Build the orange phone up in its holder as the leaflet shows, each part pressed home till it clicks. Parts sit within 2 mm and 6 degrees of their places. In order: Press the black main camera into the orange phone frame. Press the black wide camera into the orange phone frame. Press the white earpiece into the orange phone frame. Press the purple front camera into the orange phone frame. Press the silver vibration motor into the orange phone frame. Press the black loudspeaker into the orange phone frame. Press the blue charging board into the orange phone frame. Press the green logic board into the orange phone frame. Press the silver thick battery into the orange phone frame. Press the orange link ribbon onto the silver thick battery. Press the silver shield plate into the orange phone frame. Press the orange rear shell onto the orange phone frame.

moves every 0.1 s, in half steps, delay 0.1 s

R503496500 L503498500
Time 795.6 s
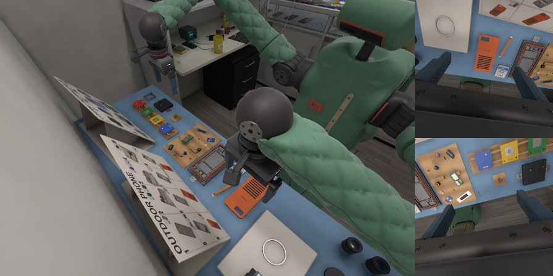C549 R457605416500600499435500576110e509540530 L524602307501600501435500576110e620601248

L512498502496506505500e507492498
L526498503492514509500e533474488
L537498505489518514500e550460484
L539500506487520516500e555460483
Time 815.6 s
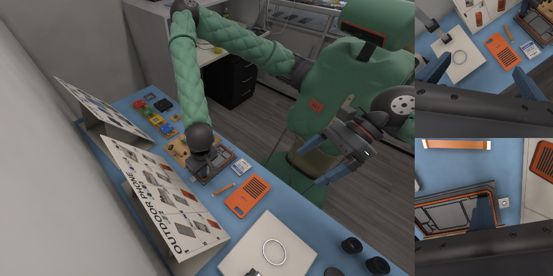C549 R491657343501600500427500432000e480552459 L565604316436574481505529596110e679593236

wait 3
R500496503
R500494503500504500500
R500490503500508500500
R500488503500514500500
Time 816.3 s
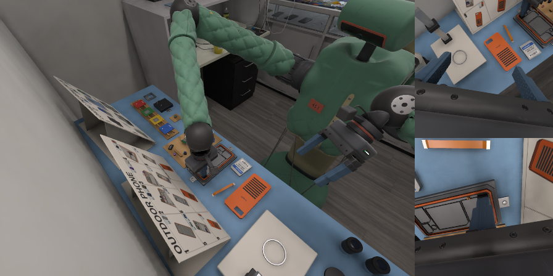C549 R491656344501600500426500433000e480552460 L565604316436574481505529596110e679593236

R500486503500518500500
R501486506500526500500
R501484506500532500500
R496482507500536500500
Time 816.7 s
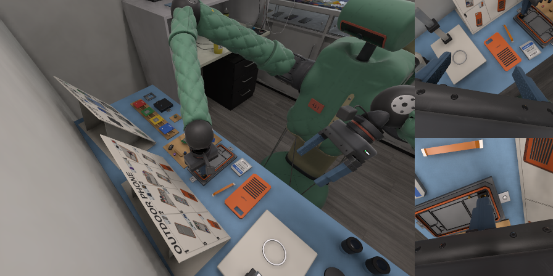C549 R491654344501600500416500445000e482549460 L565604316436574481505529596110e679593236

R495482509500538500500
R491484514500540500500
R489486517500540500500e494510511
R489488520499540502500e492514516
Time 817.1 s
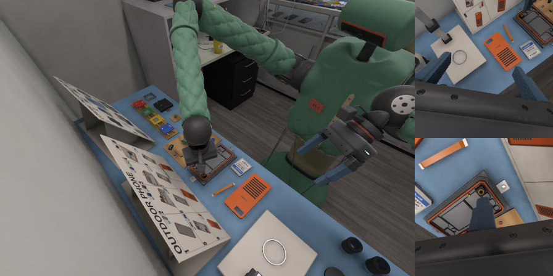C549 R490651346500600500405500470000e484546461 L565604316436574481505529596110e679593236

R489492522500540500506
R489490522500538500500
R488492521500538500508
R487494523500540500500e488522518
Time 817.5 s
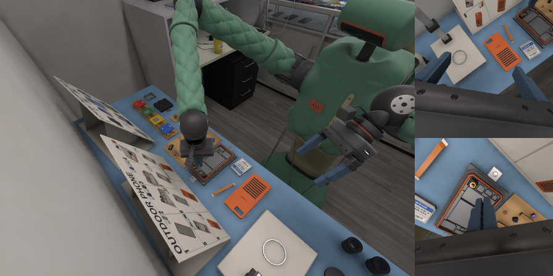C549 R488650350500600500400500498006e484545466 L565604316436574481505529596110e679593236

R485494524500540500500e481532523
R484496529500540500500e488522521
R486496527500538500504
R487498525500538500500
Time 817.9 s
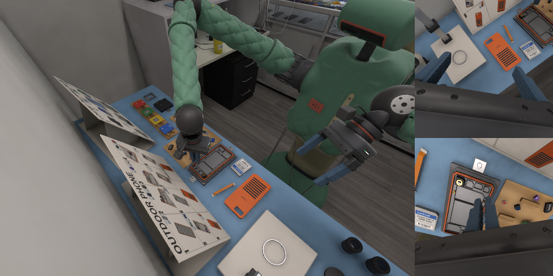C549 R484649355500600499404500527010e483548472 L564604316436574481505529596110e679593236

R487498523500538500500
R485500524500540500500
R484502526500540500503
R484502526500540500500
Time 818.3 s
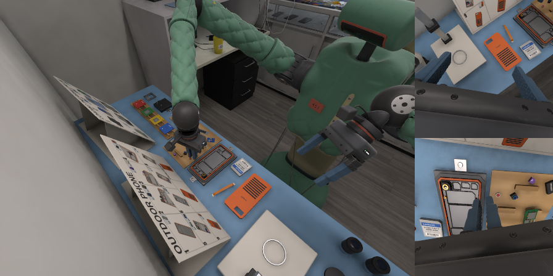C549 R482650360500600499415500553013e484546476 L565604316436574481505529596110e679593236

R483502525500540500500
R485502524500538500500
R487502523502538501505
R489502522502540501500
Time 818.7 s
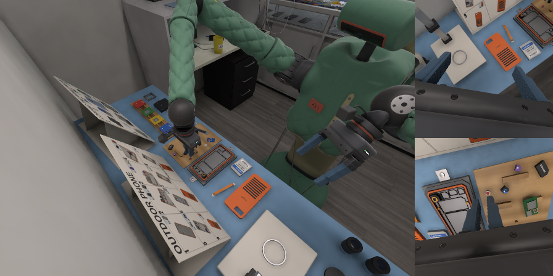C549 R478651365500600499434501575018e485545480 L565604316436574481505529596110e679593236

R491504521500540500500e500502503
R491506521499540502500e492514509
R488508521500538500500e482534516
R489508520500540500500e483530512
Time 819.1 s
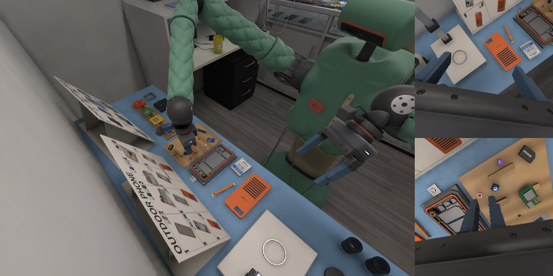C549 R476652369499600500458500591018e486544483 L565604316436574481505529596110e679593236

R492508516500538500500e493514502
R494506513500538500500
R496508512500540500500
R495510509500536500500
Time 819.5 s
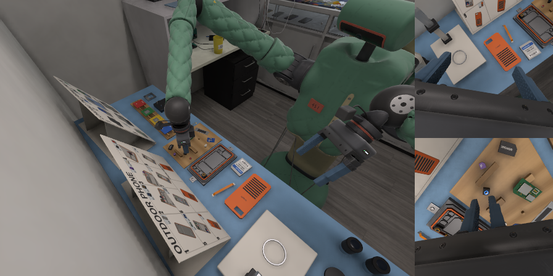C549 R474654372500600500485500599018e485547487 L565604316436574481505529596110e679593236

R496510507502534501500
R498510506502528501500
R500508503499522502500
R502508501500516500500
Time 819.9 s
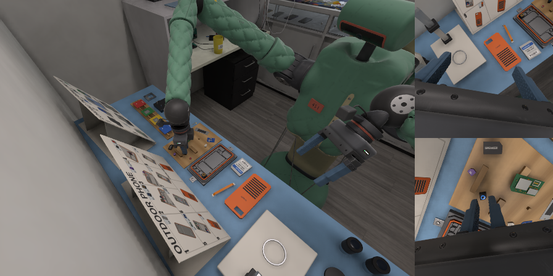C549 R473657373499600500508500600018e486545486 L565604316436574481505529596110e679593236

R502504501500510500500
R503502500
hold
hold
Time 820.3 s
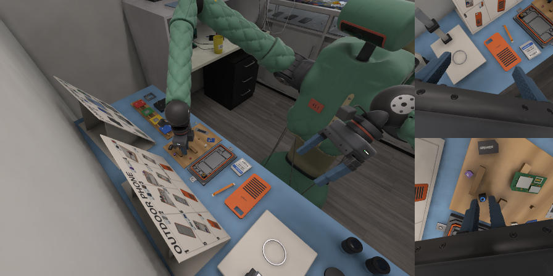C549 R473658373499600500514500599018e486545485 L565604316436574481505529596110e679593236

hold
R503500500
R503502500500502500500
R503502500
R502502501
R502504501
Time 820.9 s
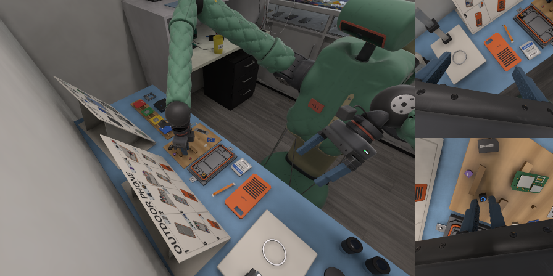C549 R474659372500600500515500599018e486545484 L565604316436574481505529596110e679593236

R502506501
R502504501
R503502500499500502500
hold
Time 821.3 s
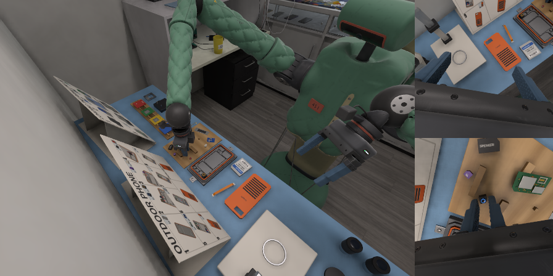C549 R474661372500600500515500599018e486545484 L565604316436574481505529596110e679593236

hold
hold
R502496501500500500497
L502498501
hold
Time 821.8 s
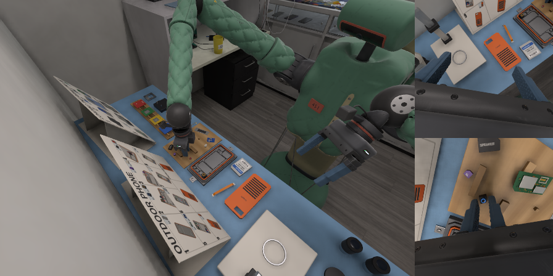C549 R474661372499600500515500599018e486545484 L565604316436574481505529596110e679593236

R502498501500500500497
hold
R502498501500500500497
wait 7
R502496501
R502494501
R503492500
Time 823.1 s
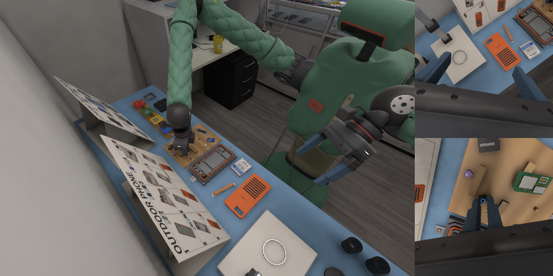C549 R474661372499600500515500599012e486545484 L565604316436574481505529596110e679593236

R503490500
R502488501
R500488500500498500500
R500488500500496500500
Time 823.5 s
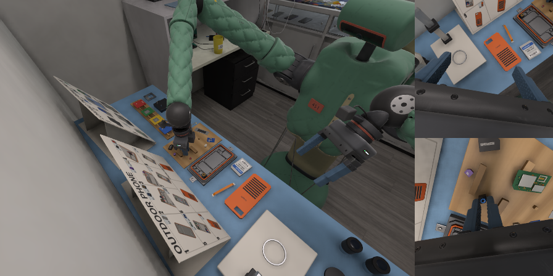C549 R474659372499600500515500599012e486545484 L565604316436574481505529596110e679593236

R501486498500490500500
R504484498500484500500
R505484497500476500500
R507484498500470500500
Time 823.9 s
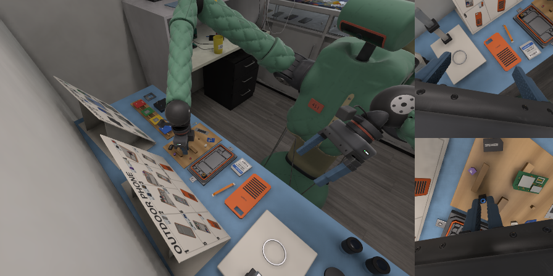C549 R474657372499600500508500600013e486545485 L565604316436574481505529596110e679593236

R507484495500466500500
R508486494500462500500
R509486489500462500500e486518489
R510486485500460500500
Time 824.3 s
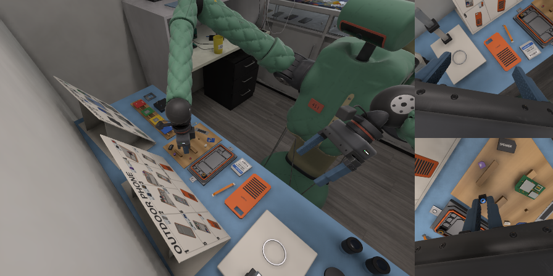C549 R475654371499600500484500599012e486546485 L565604316436574481505529596110e679593236

R510488485500460500500
R511490486500460500500
R513490484500460500500
R513490484500462500500
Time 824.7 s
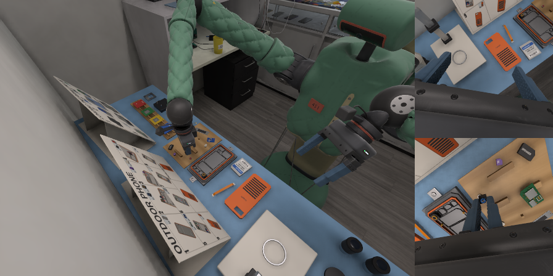C549 R477653368500600500456500590012e484548484 L565604316436574481505529596110e679593236

R513490484500462500500
R513492484500462500500
R512494482498460499500
R511496480500460500500
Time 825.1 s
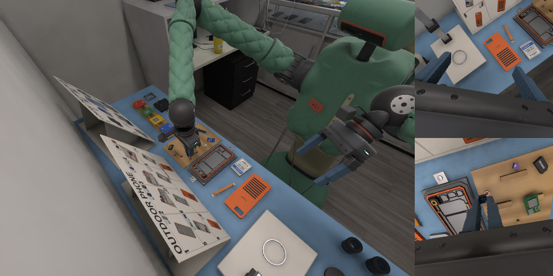C549 R479651364500600500433500574012e483549482 L565604316436574481505529596110e679593236

R511494480499460502500
R512494482499462502500e488518477
R515496484500460500500
R517496483500460500500
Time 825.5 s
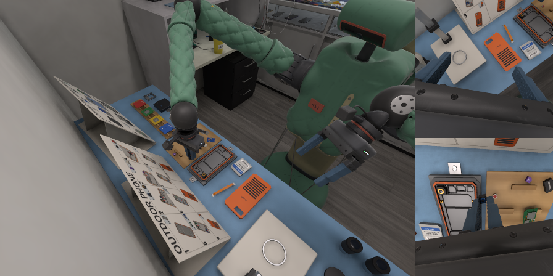C549 R481651360500600499414500552012e482551479 L565604316436574481505529596110e679593236

R515498481500460500500
R514500483500462500500
R513500484500462500500
R511500486500460500500
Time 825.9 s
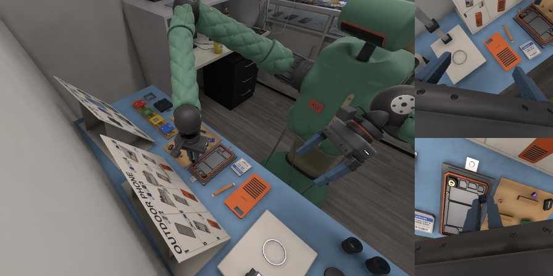C549 R483651356500600499403500525012e481552475 L565604316436574481505529596110e679593236

R511502486500460500500
R511504486500460500500
R510504485500460500500e486524476
R510504485498460499500
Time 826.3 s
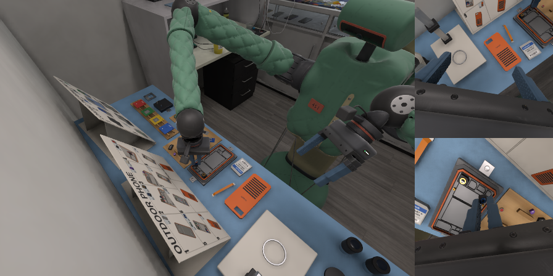C549 R485652353500600500400500497012e479554472 L565604316436574481505529596110e679593236

R509504486498462499500
R509502489499460502500
R508504491499460502500
R506508492500460500500
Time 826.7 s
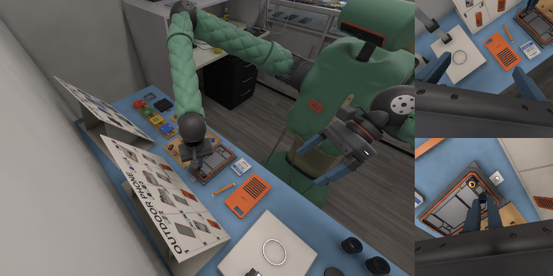C549 R486653350500600499405500468012e478557469 L565604316436574481505529596110e679593236

R505510497500462500500
R506508499500464500500
R504506501500470500500
R502504501500476500500e489522491
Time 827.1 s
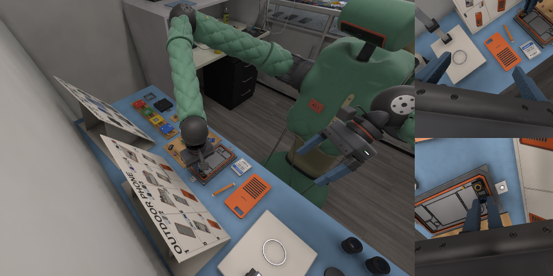C549 R487655348501600500418500443012e477559468 L565604316436574481505529596110e679593236

R500504500500482500500
R500504500500488500500
R502502501
R503502503499498502500
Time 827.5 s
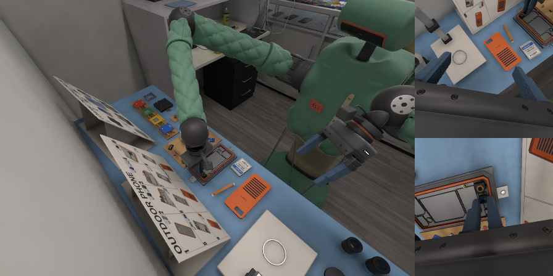C549 R487657348501600500427501432012e475562467 L565604316436574481505529596110e679593236

hold
R500498503
hold
hold
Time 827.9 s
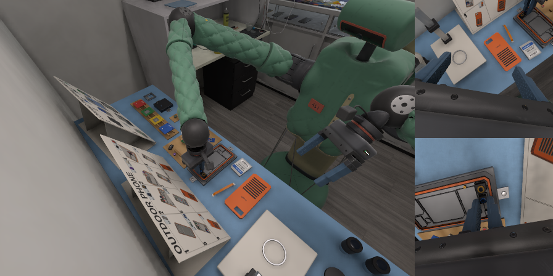C549 R487657348500600499427500431012e475562467 L565604316436574481505529596110e679593236

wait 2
R502496501501500498500
R500498500
R500500500
hold
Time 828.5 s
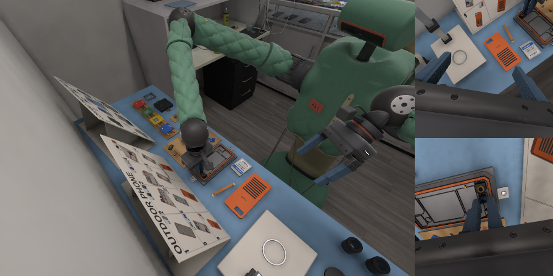C549 R487657348501600500427501432012e475562467 L565604316436574481505529596110e679593236

hold
R502500501
hold
R502500501
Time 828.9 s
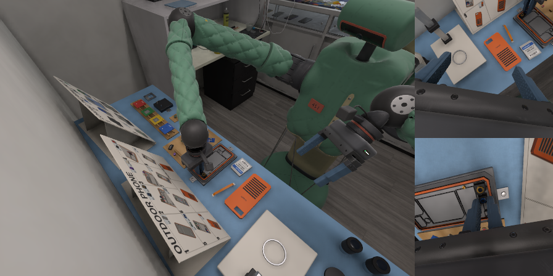C549 R487658348501600500427501431012e475562467 L565604316436574481505529596110e679593236

R503500503
R503502503
hold
R502502501
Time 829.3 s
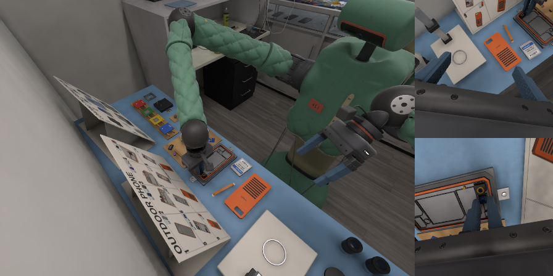C549 R487658348501600500427501432012e475562467 L565604316436574481505529596110e679593236

hold
hold
R502498501
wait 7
R502498501500500500505
hold
R500500503
hold
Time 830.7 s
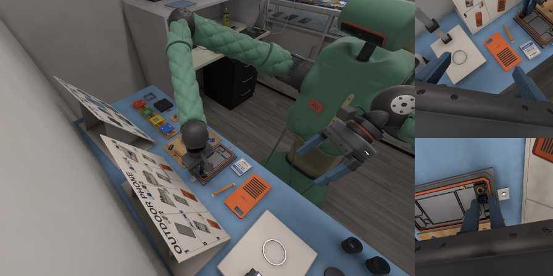C549 R487658348501600500427501432017e475562467 L565604316436574481505529596110e679593236

hold
R502498501
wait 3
R500494503
R500488503
R500480503500502500500
R502474507500504500500
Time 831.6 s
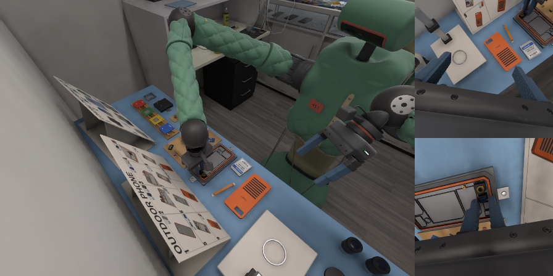C549 R487657348501600500427501432017e475562467 L565604316436574481505529596110e679593236

R503472518500512500500
R503472528500520500500
R504478539500528500500
R508486548500532500500
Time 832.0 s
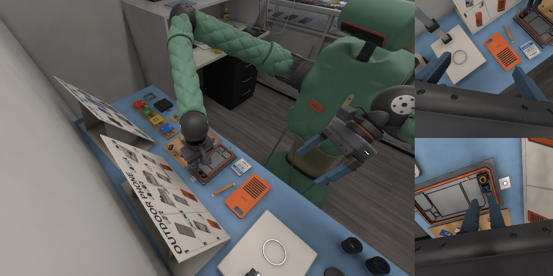C549 R488652352501600500420501440017e477559471 L565604316436574481505529596110e679593236

R510492552499534502500e503504541
R511496553500532500500
R510500557500534500500
R511502556500534500500
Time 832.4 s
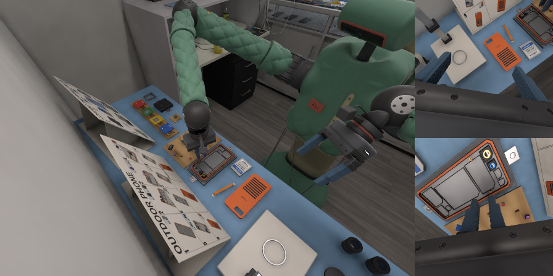C549 R489651363501600500408500461017e478559481 L565604316436574481505529596110e679593236

R513502554500534500500
R513504554500532500497
R511508550500534500500
R511512547501534498500
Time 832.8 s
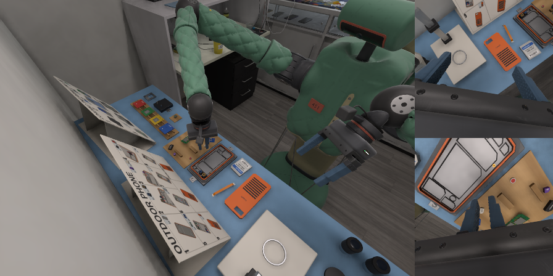C549 R492652374500600499401500484017e480559493 L565604316436574481505529596110e679593236

R508512540501534498500e501514527
R508516538502534501500e499516523
R506520528502530501500
R503522518500526500500
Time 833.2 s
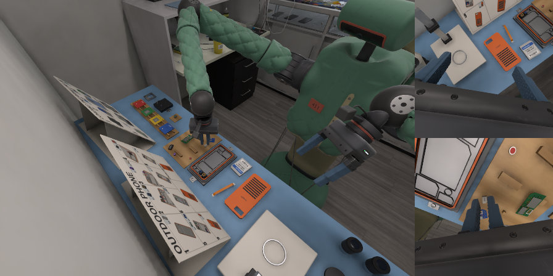C549 R493656382500600499400500509014e482561501 L565604316436574481505529596110e679593236

R501516508500518500500
R502508501500508500500
R503502500
R503500500
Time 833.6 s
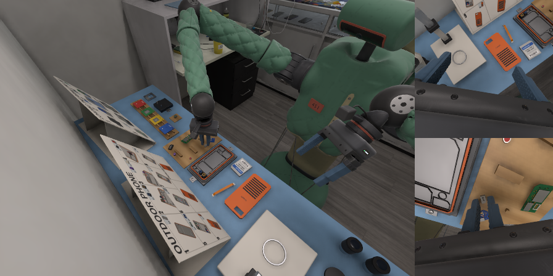C549 R493659384500600499402500519014e482562502 L564604316436574481505529596110e679593236

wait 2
R502498501
R502500501
hold
R502502504
